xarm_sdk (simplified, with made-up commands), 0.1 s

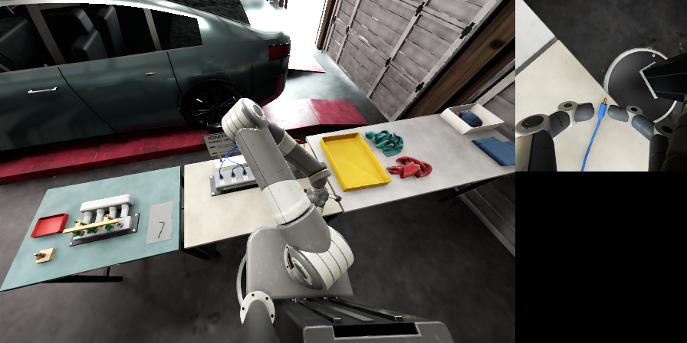R 316 -169 788, -22 -23 -95, -83 56 5, 19, tips 0 -22 158, 30 125 157, 0 20 160, -30 125 157. Base. Camera 9 154 1653, 54 -2 -84, -3 -100 0
arm.set_servo_cartesian([315.9, -169.0, 787.6, 176.7, -18.3, -122.8])
arm.set_gripper_position(104)
arm.move_thumb(0.0, -22.1, 158.3)
arm.move_index(30.3, 124.9, 156.7)
arm.move_middle(0.0, 19.9, 160.1)
arm.move_ring(-30.3, 124.7, 157.0)
base.move(0.0, 0.0, 0.0)

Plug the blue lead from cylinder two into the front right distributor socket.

arm.set_servo_cartesian([315.9, -165.9, 781.5, 176.7, -18.3, -124.8])
arm.set_gripper_position(137)
arm.move_thumb(0.0, -25.1, 158.3)
arm.move_index(30.3, 124.3, 156.4)
arm.move_middle(0.0, 22.9, 160.1)
arm.move_ring(-30.3, 124.6, 157.0)
